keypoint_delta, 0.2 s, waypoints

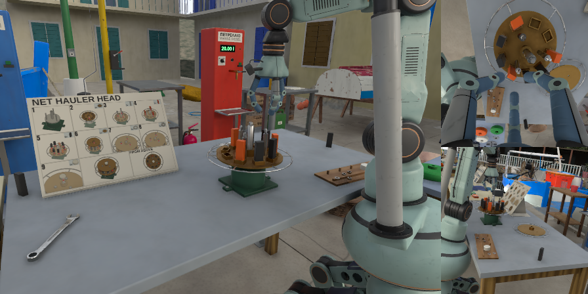R 146 149 831, 0 100 3, -17 -3 99, 39, tips 0 -28 147, 24 14 146, -24 13 146. Base. Camera 403, 1 31 95, 100 -2 0

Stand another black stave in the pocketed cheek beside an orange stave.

R520506551498501500503501501t500500500i500500500m500500500 B500500500
